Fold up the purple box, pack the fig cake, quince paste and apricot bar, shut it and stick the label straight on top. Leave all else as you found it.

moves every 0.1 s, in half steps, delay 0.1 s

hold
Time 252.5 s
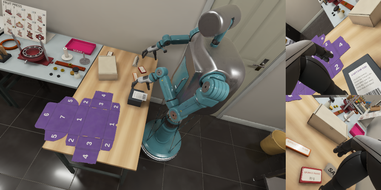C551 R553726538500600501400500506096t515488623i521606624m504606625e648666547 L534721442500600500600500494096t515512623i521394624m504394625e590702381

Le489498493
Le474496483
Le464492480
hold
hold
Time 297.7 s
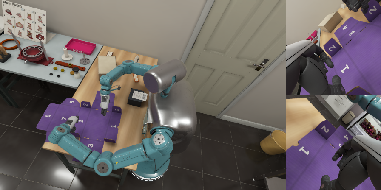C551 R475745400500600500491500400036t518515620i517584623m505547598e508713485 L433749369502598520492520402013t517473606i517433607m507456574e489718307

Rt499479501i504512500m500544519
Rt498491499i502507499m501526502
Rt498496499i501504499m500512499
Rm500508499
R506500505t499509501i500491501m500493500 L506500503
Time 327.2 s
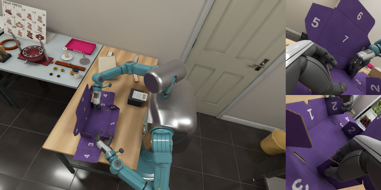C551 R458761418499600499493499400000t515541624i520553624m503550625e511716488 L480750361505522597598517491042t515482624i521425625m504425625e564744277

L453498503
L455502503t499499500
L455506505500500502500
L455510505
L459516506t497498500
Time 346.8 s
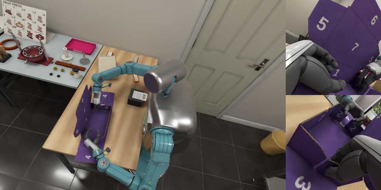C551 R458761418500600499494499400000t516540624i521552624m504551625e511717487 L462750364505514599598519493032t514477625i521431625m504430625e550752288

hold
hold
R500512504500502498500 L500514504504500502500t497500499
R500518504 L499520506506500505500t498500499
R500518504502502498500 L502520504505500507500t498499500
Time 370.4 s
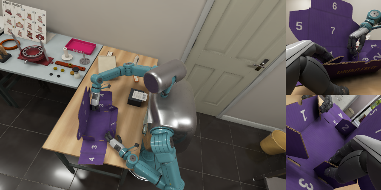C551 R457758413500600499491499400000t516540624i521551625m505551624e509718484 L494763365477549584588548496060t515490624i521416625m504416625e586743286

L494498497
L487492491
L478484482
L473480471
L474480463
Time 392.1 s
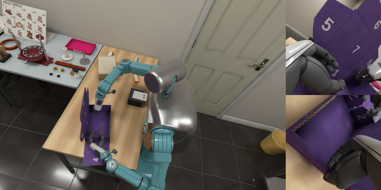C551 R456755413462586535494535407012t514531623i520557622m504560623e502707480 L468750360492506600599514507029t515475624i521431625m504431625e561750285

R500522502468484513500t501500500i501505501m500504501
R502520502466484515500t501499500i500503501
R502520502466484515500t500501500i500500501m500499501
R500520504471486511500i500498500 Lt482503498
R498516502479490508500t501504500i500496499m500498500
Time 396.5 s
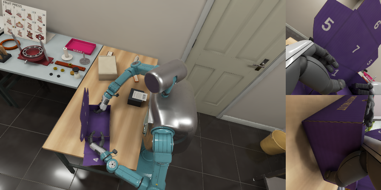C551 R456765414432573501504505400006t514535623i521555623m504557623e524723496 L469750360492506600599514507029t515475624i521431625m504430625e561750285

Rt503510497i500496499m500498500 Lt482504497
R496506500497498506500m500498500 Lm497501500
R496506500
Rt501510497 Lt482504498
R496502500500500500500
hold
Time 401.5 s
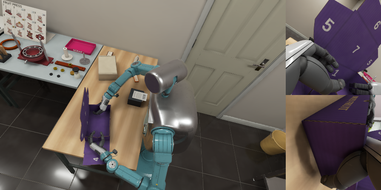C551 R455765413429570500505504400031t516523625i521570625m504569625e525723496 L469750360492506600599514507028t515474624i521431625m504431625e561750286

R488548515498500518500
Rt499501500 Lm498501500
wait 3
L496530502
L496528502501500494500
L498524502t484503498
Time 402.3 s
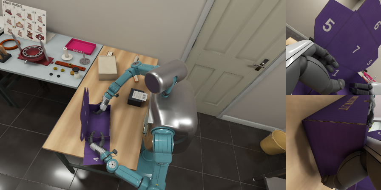C551 R455765413428570500505505400030t515524624i521570625m504569625e525723496 L469750360492506600599514507029t515474624i521431625m504431625e561750285

Rt500500501 L498520502501500494500
L498518502
L496518502503500494500t487503499m498501499
L496518502t489503499
Rt500500499 L498518502t490502499
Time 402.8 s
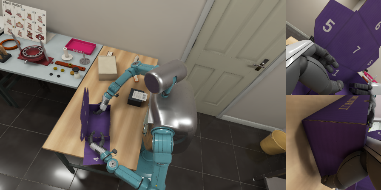C551 R455765413429570500505504400031t515523625i521570625m504569625e525723496 L469749359492507599599511507029t511475624i521431625m503431625e560749283

L498518502t492501499m499500500
Rt501501499 Lt493501499
Lt494502499
hold
Rt500499500i500495500m500496500 Lt495502500m500500501
R489544513 Lt496502500
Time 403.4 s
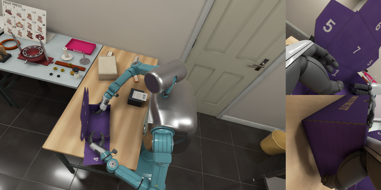C551 R455765413428570499505504400030t515524624i521569625m504569625e525723496 L469749359492506600599511507029t511475624i521431625m503431625e560749283

R489538511i500495500m500496500 Lt497502500
R489530511i500494500m500496500
R491522509i500495500m500496500 Lt497501500
R491518509i500494500m500496500
R491516507i500494499m500496500 Lt497501500
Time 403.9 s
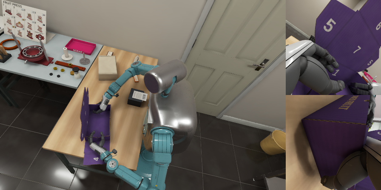C551 R455764413427569500505505400024t515522624i521561626m504562625e525724496 L469750360492506600599511507030t513476624i521431625m505431626e561749283

R493516507i500494499m500496500 Lm498500499
R493516507i500495500m500496500 Lt497501500
Rm500495500 Lt498501500
Ri500496500m500495500
Ri499500500m500495500
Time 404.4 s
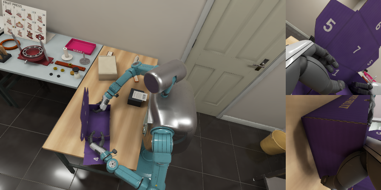C551 R454763413425566500504504400017t515522624i521554626m504555625e526724496 L469750360492506600599511507030t514476624i521431625m504431625e561749284

R495520508t500502500i500498499m499500500 Lt498501500
R495522508t501517497i499490496m500497498 Lt499501500m498500501
R495526510t503531491i498480491m500492495
R495530510t504537484i497475486m501489493 Lm498499501
R495534510t504532485i497478487
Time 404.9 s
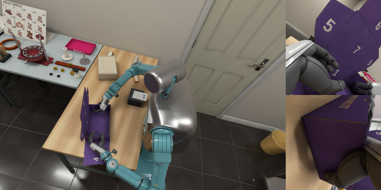C551 R454763413425566499504504400004t516532623i522550625m504551624e526724497 L469750360492506600599512507030t514476624i521431625m504431626e561749284

R495540510t504534485i496475487m501488495 Lm498500500
R495542512 Lt499500500
R495544512t504533484
R495546512t505534484m500489494
Lt499501500m498501499
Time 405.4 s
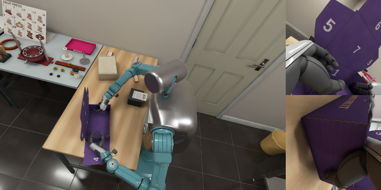C551 R454764413426567499505503400003t515531623i521549625m505550624e526724496 L469750360492506600599512507030t515476624i521431625m504430626e561749284

hold
hold
R496504502500500500500 Lt499501500
hold
Lt499501500
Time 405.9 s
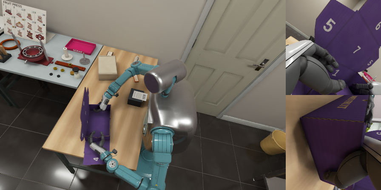C551 R454763413428569499505504400003t515531623i521549625m507550624e525723497 L468750360492506600599512507030t515476625i521431625m504431625e561750284

hold
hold
hold
R498502500500500500500
hold
Lm497500500
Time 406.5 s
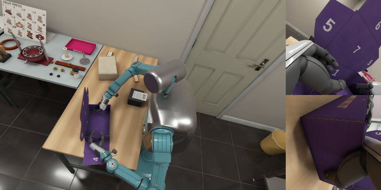C551 R454763413427568498505503400003t516531623i521549625m507550624e525723497 L468750360492506600599512507030t516476625i521431625m504431625e561749284

hold
R498510502502500502500t501522493i498485493m498493497 Lt498500500
R495532508503502508500t500504499i500497499m500499499
R497546514507502511500t500499500i500501500m501501500
R496546516509502507500t500499500i501502500m501502500 Lt497500499m498501500
R496546516511502507500t500499500i500502500m501502500
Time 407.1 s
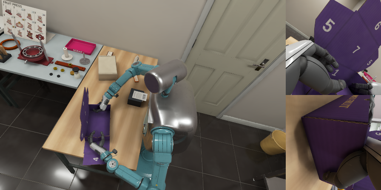C551 R454764413425566499505504400006t515530624i521550626m507551625e526724496 L469750360492506600599512507031t516476625i521431625m503429625e561749284

R494544515511500511500t501498500m500502500 Lt497500500m499502500
R494542515511500513500t501493500i500509499m501511500 Lm499502500
R494542517511500513500t500487500i500519498m500516500
R492540517510500515500t500482500i500524498m497522500 Lm499503500
R492538517508500517500t500480499i500521499m498516500
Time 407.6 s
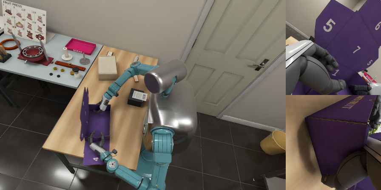C551 R454765414427568505506514401024t516522624i522561625m508562625e524723495 L469750359492506600599512507031t516476625i521431625m504430626e561749284

R492538515508500517500t500484499i499510500m497510500 Lt496500500
R492538515506500515500t500489499i499502501
R492538515505500515500t500495500m498500500 Lt496500499
Rt501520501i500489500m499494499
Rt502538497i500480497m500489498
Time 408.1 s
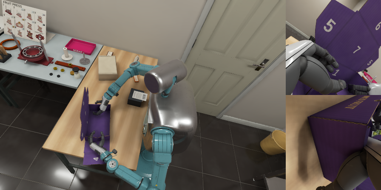C551 R454765415427567510506520402064t515500623i520580625m505579625e523723494 L469750360492506600599512507031t516476625i521431625m504430626e561749284

Rt503545492i500476494m500487497
Rt499497500i500510501m500506501 Lm498502499
Rt498480503m500511502
Rt498473504i501520503 Lt495500500m498502499
Rt500484501i500506501
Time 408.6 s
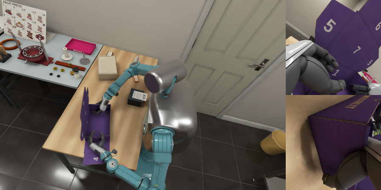C551 R454765416427567510505521402038t515521623i521574625m504575625e522723494 L469750360492506600599511507030t516476624i521431625m504431625e561749284

Rt500491500i501503500
Rt500497500i501503500
Rt500501500 Lt496499500
Rt501504500i501504500
R493538511t501505500 L498512502
R493538511497498514500t501506500 L498508504
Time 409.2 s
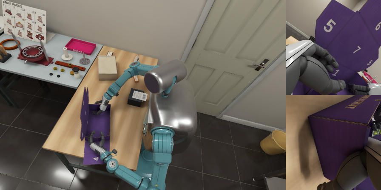C551 R454765416426567511505521402058t515506624i521578625m504579625e523723494 L469750360493506600599511507030t515476625i521431625m504431625e561749284

R493538509493500513500t501506500i501504501 L495496506
R493538509491500513500t500506500 L495482506m499501500
R493538507491500513500t500505500i500502501 L497470510498504502500
R493538507491500513500 L497464512491508509500t501500500m501499500
R493540507489500513500t500503500 L497468514484512516500t503500500
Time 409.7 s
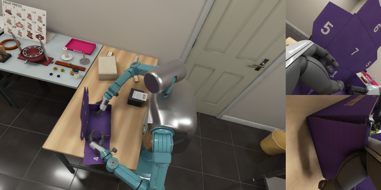C551 R454765415427568507505515401052t515513624i522581626m504579625e524723495 L469746361493507600599511506029t511475624i521431625m503432625e558747280

R493540507489500513500i500498499 L498474518480514520500m501499500
R493540507489500513500 L498480522477516524500t502500500
R493540505489500513500 L496482522477516524500
R493540505489502513500i500499500 L496482522477516524500
R493540507489502513500 L498482522477518524500
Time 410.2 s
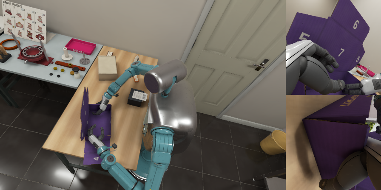C551 R454765414428569501505506400049t515515624i521580625m504579625e525723496 L469739365503524597595529490029t514475624i521431625m504431625e548741274

R493542507 L498482522477518524500e453478487
R493542507494500515500t500501501 L497482524477516524500e453478489
L493486525475516526500
L489492531475516526500
Rt501501500 L484498535477518524500
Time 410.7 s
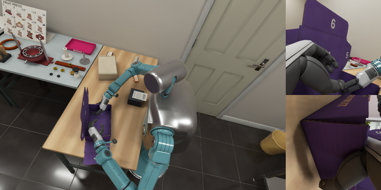C551 R454765413428570497505501400049t515515625i521579625m504579625e526723497 L469735371509545589583545468029t514475624i521431625m504431625e535736271

L482500538477518524500
L482502540477516524500
Rt501500500 L482502540477516524500
L482502540477516524500
L482502540475516524500
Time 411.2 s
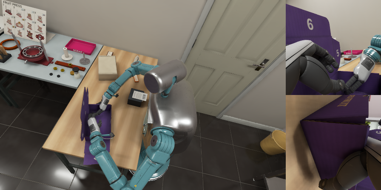C551 R454765413428570497505501400050t515515625i521579625m504579625e526723497 L466735380510565575565553446029t514475624i521431625m504431625e522736278

L482504540475516524500
L482504538477516526500
Rt500501499 L482504540477516526500
L482504540477516524500
L481508542477518524500
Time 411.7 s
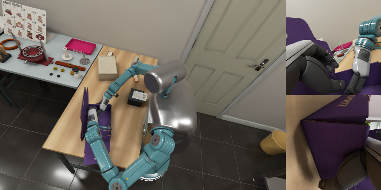C551 R454765413428570497505501400050t515514625i521579625m504579625e526723497 L462736389503581559543552426029t514475624i521431625m504431625e508733288

L483512543477518524500
L481518546475516524500
L481522548477516524500
L481526548477516524500
Rt500501501 L481526546477516524500
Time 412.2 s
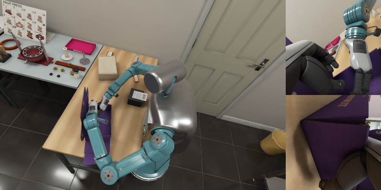C551 R454765413428570497505501400050t515514624i521579625m504579625e526723497 L458740400491591541520542411029t514475624i521431625m504431625e497728300

L484522539482512520500
L487516527488508515500
Rt500501500 L492510515493504507500
hold
hold
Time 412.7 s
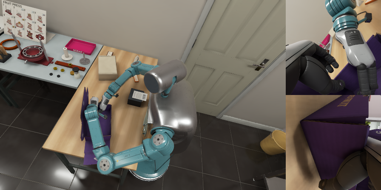C551 R454765413428570497505501400050t515514625i521579625m504579625e526723497 L454744408480594529505530405029t514475624i521431625m504431625e492725309

hold
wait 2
L494504503
Rt501501500
hold
hold
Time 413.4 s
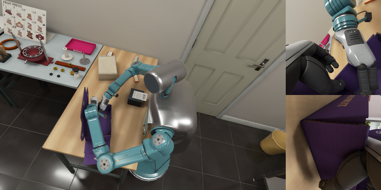C551 R454765413428570497505501400050t515514624i521579625m504579625e526723497 L454744408480594529505530405029t514475624i521431625m504431625e492725310

hold
Rt500495500i500505500m500505500 L496508502
Rt500494500 L496514504
Rt500494500 L498520504
L498522504
Rt501498500 L496520504
L496518502
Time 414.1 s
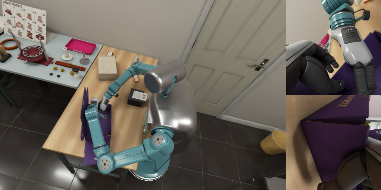C551 R454765413428570497505501400061t515508624i521584625m504584625e526723497 L454747409480594529505530405029t514475624i521431625m504431625e493727310

Rt501500500 L496516502
Rt500501500 L496516502
L496516502
Rt500502500 L496518500
hold
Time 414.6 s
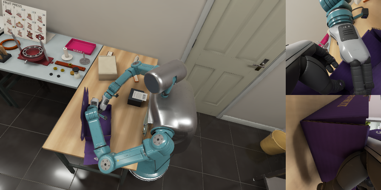C551 R454765413428570497505501400062t515507624i521584625m504584625e526723497 L454749409480593530505531405030t514475624i521431625m504431625e494728310

Rt500503500
Rt500503501 Lm501500501
Li499501501
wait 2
L496520500i500501500
L496522500m500501500
Rt500502500 L496526500
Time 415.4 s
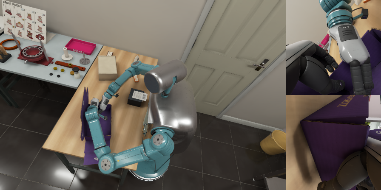C551 R454765413428570497505501400060t515509625i521584625m504584625e525723497 L454749409480593531505532405030t514475624i520431626m505430626e494728310

L496528498m499501500
L496528498
Rt501501499 L494530497i501502500m499502499
L494532497m500502499
hold
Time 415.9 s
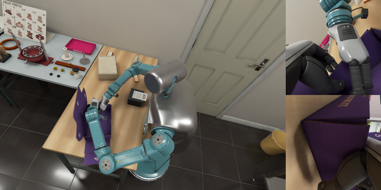C551 R454765413428569497505501400059t515510624i521584625m504584625e526723497 L454750409479593532505533406031t514475624i520430625m504429626e494728310

Lm500503500
Li501502500
hold
Rt500500501 Lm500504499
Rt500501500i500497500m500497500 Lt501503500i502499500m500501499
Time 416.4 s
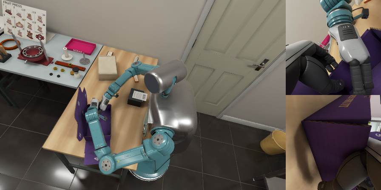C551 R454765413428569497505501400059t515510624i521584625m504584625e526724497 L454750409479592532505534406030t514475624i521430625m504430626e494729310

R493536509t500501500i500495500m500495500 L496524498t501509500i502493500m501494499
R493532509t500501500i500495500 L496518500t500513500i502487501m501488500
R493528507i500495500m500495500 L498502502t500510500i501487501m501488500
R493522505i500495500m500495500 L500482502i500490500m500491500
R495518506i500495500m500495500 L503460494498498498500i499497500m500498500
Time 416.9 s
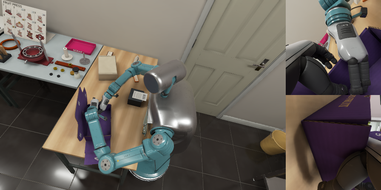C551 R454765413428569497505501400053t515510624i521578625m504578625e526724497 L454750409480594529505531405055t515487624i523417626m505418625e494728310

R496514504i500495500m500495500 L508454485502494496500i499502500
R496512504i500495500m500495500 L512462467505488490500i499504500m500502501
R496512504i500495500m500495500 L517472452509480487500
Ri500495500m500495500 L521482438512474481500
R498512504i500495500m500495500 L521486434512472479500
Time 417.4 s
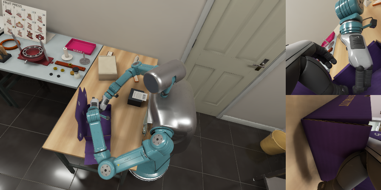C551 R454764413426567497504501400045t515510624i521570625m504570625e527724497 L457740401484593532518535408056t515488624i521418625m504418626e495727303

Ri500495500m500495500 L519490432512472479500
Ri500495500m500495500 L519490432512472479500
Ri500495500m500495500 L521490432514472479500
Ri500495500m500495500 L521490432514470479500
Ri500495500m500495500 L520492428512470479500
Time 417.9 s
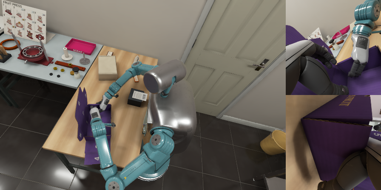C551 R454764413425566497504501400038t515510624i521562625m504562625e527725497 L464736383491591540548539421056t515488624i521418625m504418626e506729286

Ri500495500m500495500 L520494424512472479500
Ri500495500m500495500 L521498414512472479500
Ri500495500m500495500 L520502406512470479500e581454414
Ri500494500m500495500 L519506399514470479500e592434411
Ri500495500m500495500 L519506399514472479500
